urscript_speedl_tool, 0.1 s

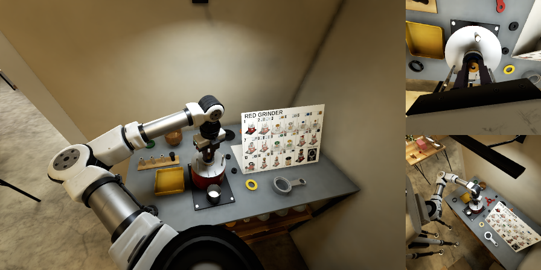R 24 464 369, 0 100 0, 86 0 51, 23. Base. Head 4 44. Camera 632, 0 69 72, 100 0 0

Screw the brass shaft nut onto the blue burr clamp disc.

speedl(in_tool([0.010, 0.002, 0.001, 0.00, -0.01, 2.08]), a=5)
rq_move(213)
set_base([0.000, 0.000, 0.00])
set_head([0.00, 0.00])
